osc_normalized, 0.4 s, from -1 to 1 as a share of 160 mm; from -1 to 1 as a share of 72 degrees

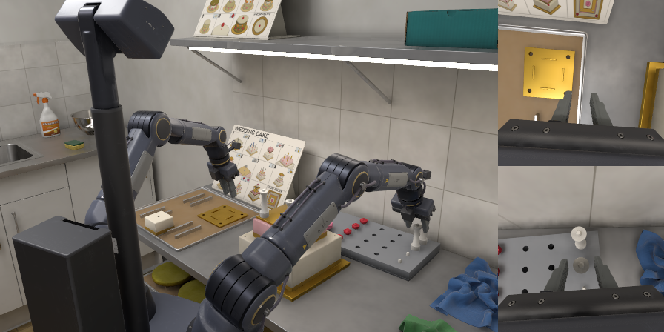R 739 -426 111, 48 -12 -87, -25 -97 0, 42. L 666 196 141, 24 -8 -97, -33 -94 0, 30. Base. Camera -573 -590 749, 82 47 -33, 48 -87 -3

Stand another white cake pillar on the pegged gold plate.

[0.000, 0.001, -0.005, 0.003, -0.006, 0.000, 0.96, 0.000, 0.000, 0.000, 0.000, 0.000, 0.000, 0.46, 0.000, 0.000, 0.000]
